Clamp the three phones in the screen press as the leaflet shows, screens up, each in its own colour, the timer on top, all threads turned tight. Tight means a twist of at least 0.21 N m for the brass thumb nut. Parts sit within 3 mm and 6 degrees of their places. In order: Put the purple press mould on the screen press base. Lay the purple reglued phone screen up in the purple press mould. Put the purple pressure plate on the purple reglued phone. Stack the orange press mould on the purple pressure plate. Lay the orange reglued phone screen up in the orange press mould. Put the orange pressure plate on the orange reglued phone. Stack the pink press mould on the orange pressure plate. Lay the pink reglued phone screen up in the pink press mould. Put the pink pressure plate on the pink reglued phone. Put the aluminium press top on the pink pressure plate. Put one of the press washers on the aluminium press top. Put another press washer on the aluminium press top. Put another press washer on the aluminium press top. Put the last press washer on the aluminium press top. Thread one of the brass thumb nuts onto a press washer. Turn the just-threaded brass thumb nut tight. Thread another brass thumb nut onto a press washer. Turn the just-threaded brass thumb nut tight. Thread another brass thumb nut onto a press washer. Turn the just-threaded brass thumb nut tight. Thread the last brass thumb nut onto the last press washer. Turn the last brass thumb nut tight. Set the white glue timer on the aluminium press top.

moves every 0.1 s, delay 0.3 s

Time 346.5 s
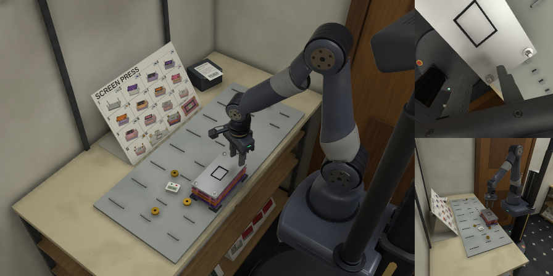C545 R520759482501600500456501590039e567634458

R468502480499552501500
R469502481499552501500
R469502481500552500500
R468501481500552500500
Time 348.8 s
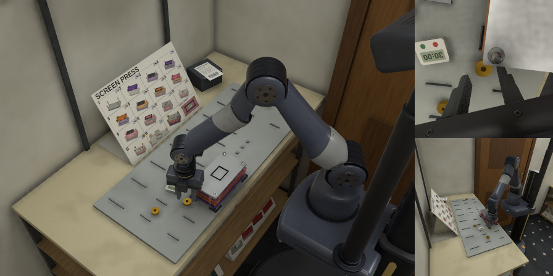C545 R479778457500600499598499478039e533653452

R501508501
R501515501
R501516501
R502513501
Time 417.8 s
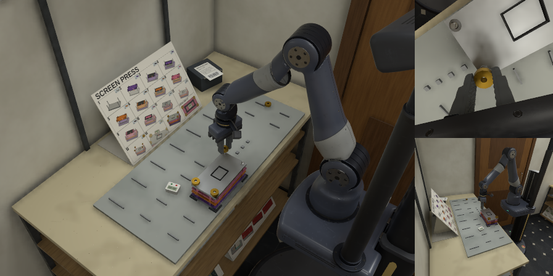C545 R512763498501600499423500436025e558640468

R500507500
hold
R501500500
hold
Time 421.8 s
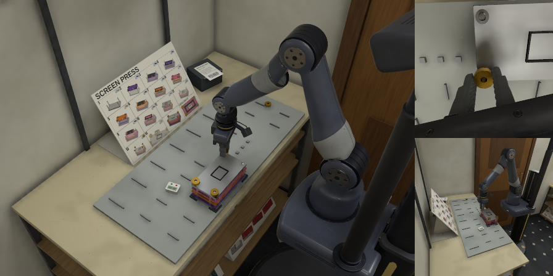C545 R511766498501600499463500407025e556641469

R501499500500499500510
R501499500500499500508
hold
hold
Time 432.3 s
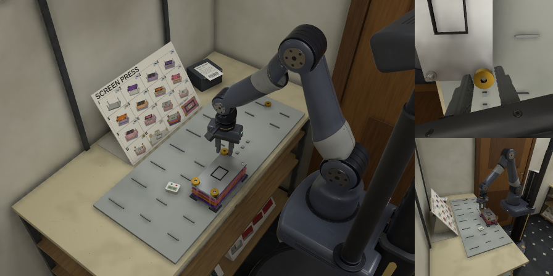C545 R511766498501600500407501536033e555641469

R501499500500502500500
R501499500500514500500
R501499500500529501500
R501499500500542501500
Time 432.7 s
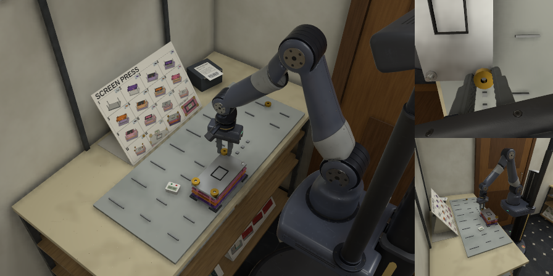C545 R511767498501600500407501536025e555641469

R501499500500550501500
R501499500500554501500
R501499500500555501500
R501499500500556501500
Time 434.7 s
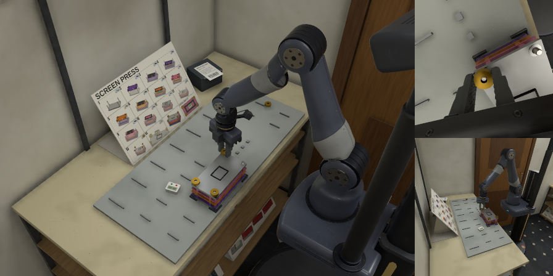C545 R512767498501600499558499419025e555641469

R501498500500538500500
R501498500500523500500
hold
hold
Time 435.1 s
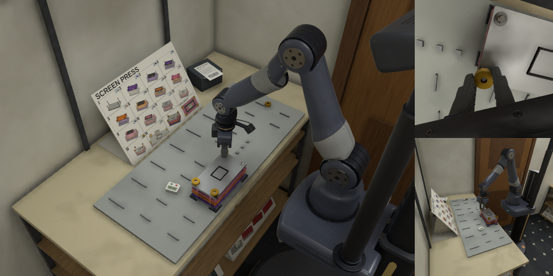C545 R512767498501600499483500401025e555641469

R501498500500500500500
hold
hold
R501498500500500500510
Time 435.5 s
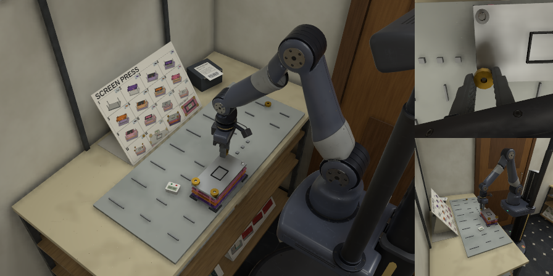C545 R512767498501600499464500407025e555641469

R501498500500500500508
hold
hold
R500500500500499500500
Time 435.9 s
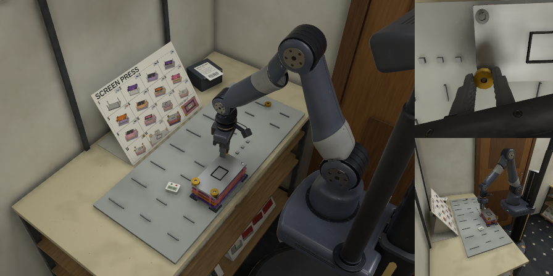C545 R511767498501600499464500407029e555641469

R501500500500488500500
R501500500500473500500
R501500500500460500500
R501500500500451500500
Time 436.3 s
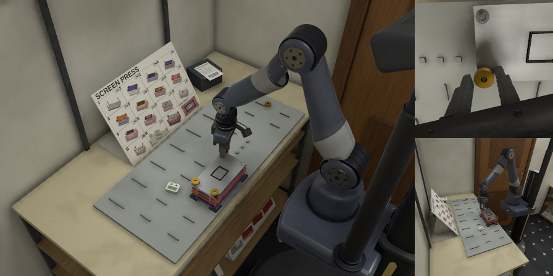C545 R511766498501600499464500407033e555641469

R501499500500446500500
R501499500500445500500
R501499500500445500500
R500500500500445500500
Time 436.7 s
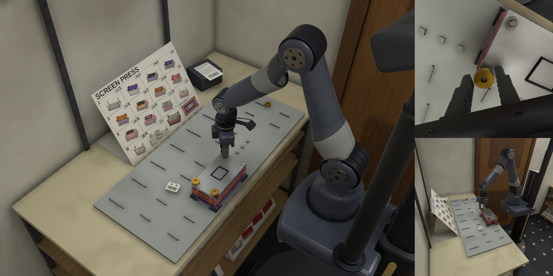C545 R512767498501600500520499402033e555641469

R500500500500445500500
R501499500500445500500
R501499500500445500500
R501500500500446500500
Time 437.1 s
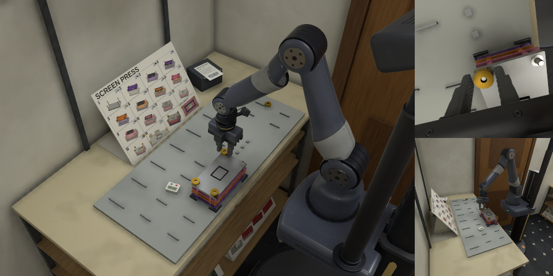C545 R511766498501600500586499449033e555641469

R501500500500445499500
R501499500500445499500
R500499500500445500500
R501500500500446500500
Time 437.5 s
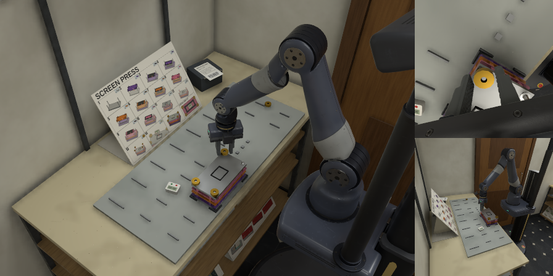C545 R511766498500600500596500529033e556641469

R501500500500445500500
R501499500500446500500
R501499500500445500500
R501500500500444499500
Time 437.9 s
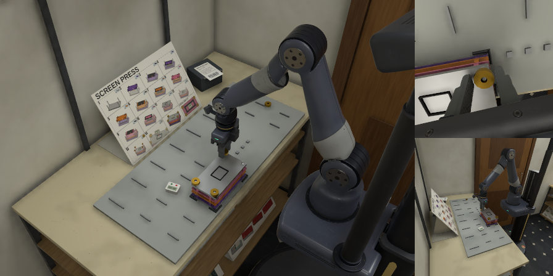C545 R511766498500600500542500591033e556641469

R501500500500445499500
R500499500500447500500
R501499500500452500500
R501500500500460500500
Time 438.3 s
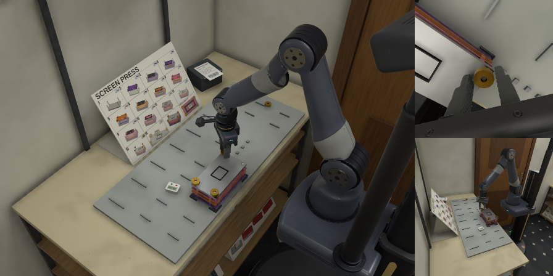C545 R512767498501600500461501592033e555641469

R501500500500475500500
R501501500
hold
R500500500500500500500
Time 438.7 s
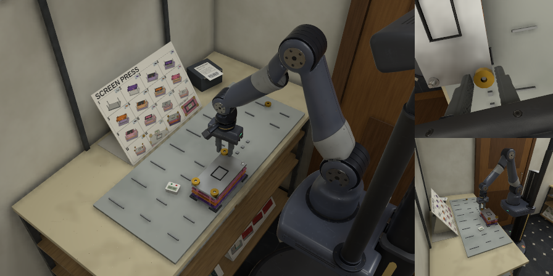C545 R512766498501600500410501544033e555641469

R500499500500500500481
hold
hold
R501500500
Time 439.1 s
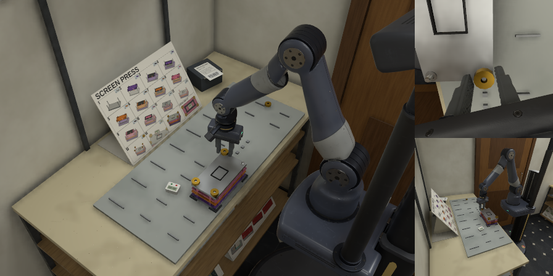C545 R511767498501600500407501537033e555641469

hold
R501500500500506501500
R501500500500514501500
R501500500500529501500
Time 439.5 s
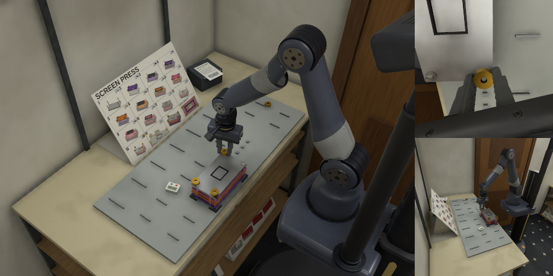C545 R511767498501600500407501537025e555641469

R501500500500545501500
R501500500500553501500
R501500500500555501500
R501500500501555501500
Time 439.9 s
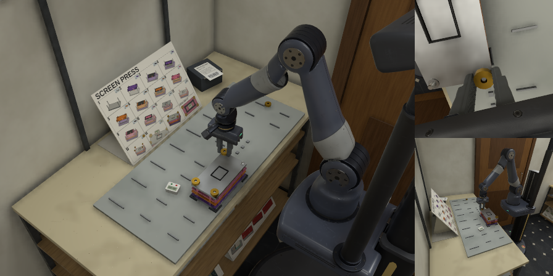C545 R511767498501600500418501558025e555641469

R501500500501554501500
R501500500500554500500
R501499500500555500500
R501499500500556500500
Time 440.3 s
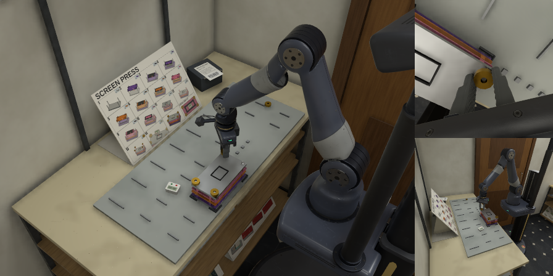C545 R511767498501600499487501599025e555641469

R501499500500554500500
R501499500500554500500
R501499500501555500500
R501499500501555500500
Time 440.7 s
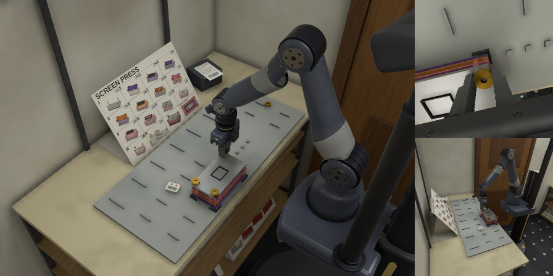C545 R511767498501600499565500576025e555641469

R501499500500555500500
R501499500500555501500
R501499500500556501500
R501499500500555500500
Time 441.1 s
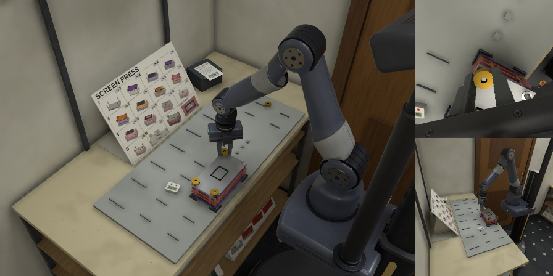C545 R511767498501600500600499504025e555641469

R501499500501555500500
R501499500501548500500
R501499500500540501500
R501499500500531501500
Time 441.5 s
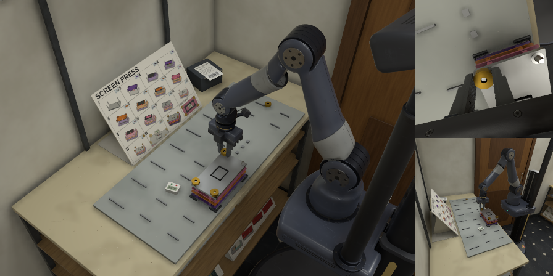C545 R511767498501600499570499429025e555641470

R501499500500524500500
R500499500500516500500
hold
hold
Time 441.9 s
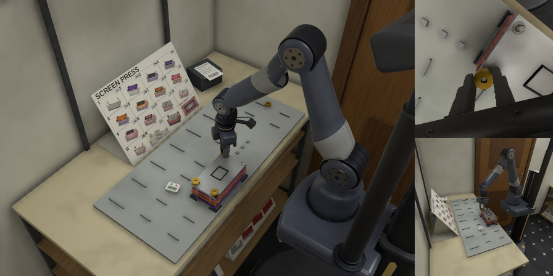C545 R512767498500600500519500402026e555641469

hold
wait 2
R500499500
hold
hold
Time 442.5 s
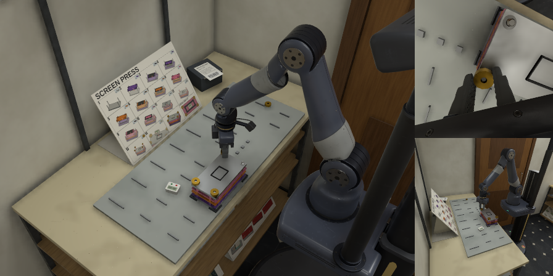C545 R512767498501600500506499400026e555641469

R500499500500501500510
R500499500500501500509
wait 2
R501497500500499500500
R501490500500494500500
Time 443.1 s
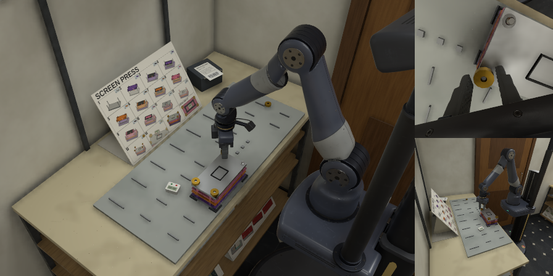C545 R511767498501600500505499400035e555641469

R503483504500485500500
R508480512501469500500
R514484523501457500503
R520495534500452500500
R524506542500452500500
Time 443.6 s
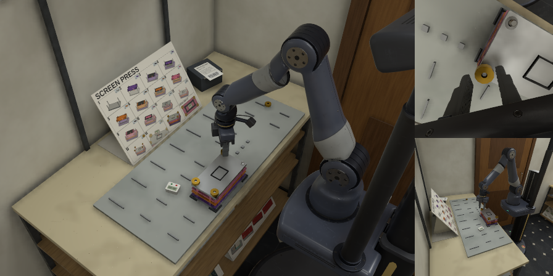C545 R512763499501600500516500401035e558640468

R525510544500452499500
R525510544501452499500
R525510544501452500500
R526510543501453500500
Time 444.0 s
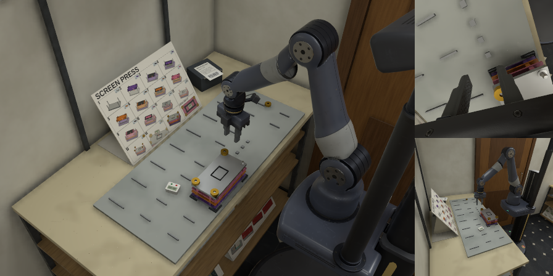C545 R519760513500600500576500435039e562639473

R526510545501451499500
R525510544500451499500
R525510544500451499500
R526510543501452499500
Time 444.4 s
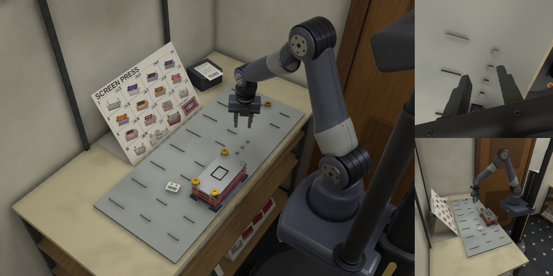C545 R530765532499600500600501501039e565644485

R526510543501452499500
R525510543500453499500
R525510545500451500500
R525509543500453500500
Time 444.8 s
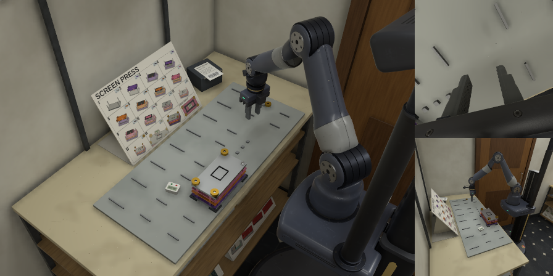C545 R542770552500600500573501569039e568651498

R525509541501454499500
R521508536501459499500
R515506527501469499500
R509503515501482500500
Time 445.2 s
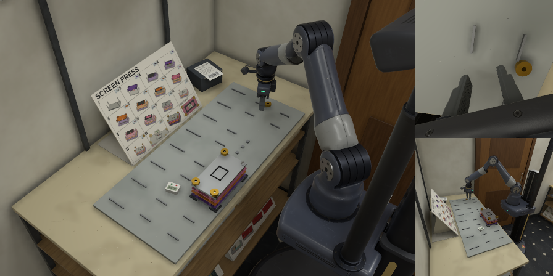C545 R553774571500600498509502600039e573660510

hold
hold
R500499499
hold
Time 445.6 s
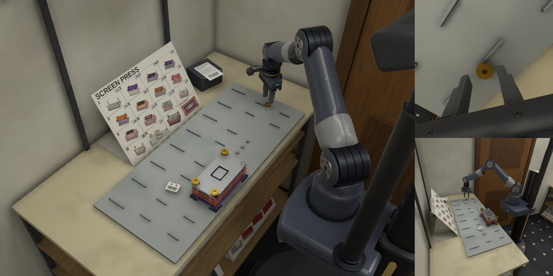C545 R559777583500600499463501593038e576668517

R500501499
R500504499
R501508498500501500500
R501513498
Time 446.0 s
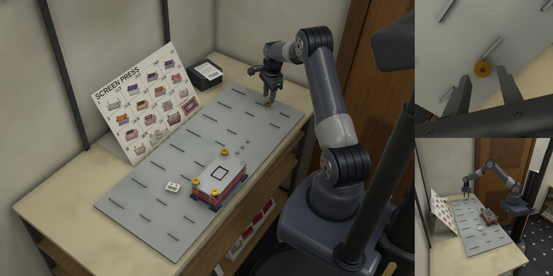C545 R560777584500600500462500593038e576668517

R500515499
R500512499
R500506499
R501502499
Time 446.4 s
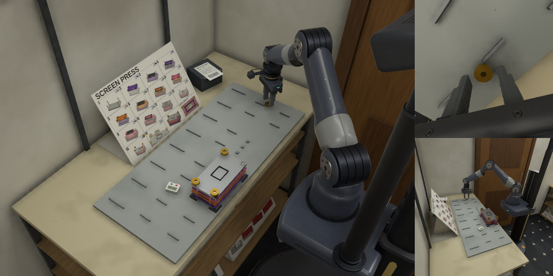C545 R560782583500600499463501593038e576670518

hold
R500499499500500500478
R500499499
hold
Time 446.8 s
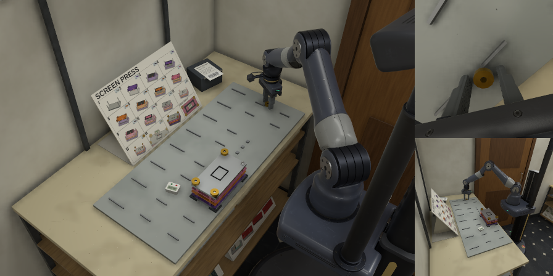C545 R560785583500600500463501593038e575672519

hold
hold
hold
R500493499500497500500
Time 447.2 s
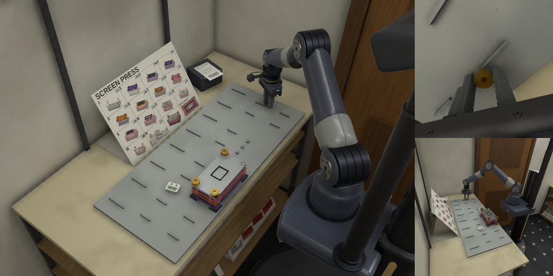C545 R560785583500600499463501593027e575672519

R499485495500493500500
R494480481500485500500
R489480467500477500500
R486482456500474500500
R484486450500473500500
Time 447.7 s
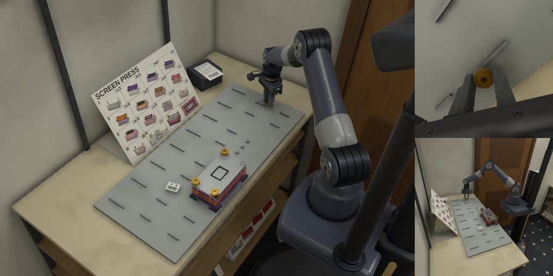C545 R560782582500600499458501591027e575670518

R484488450499473500500
R484489450499473500500
R483489450499474500500
R483488449500473500500
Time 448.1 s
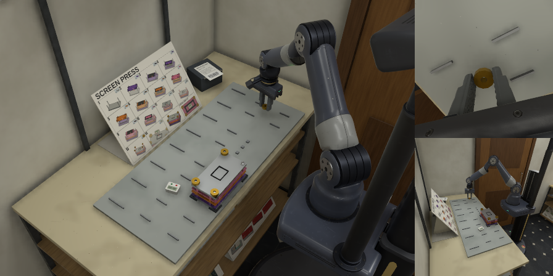C545 R554774565500600500428500569027e573657506

R483488449500473500500
R484489450499473500500
R484489450499473500500
R483489450499473500500
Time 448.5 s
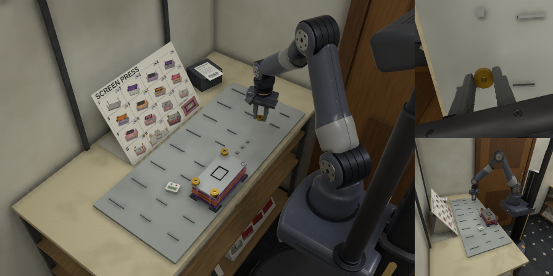C545 R546770543501600500406501534027e570647493

R483488450499473500500
R483488450499473501500
R484489450499474501500
R484490451499474500500
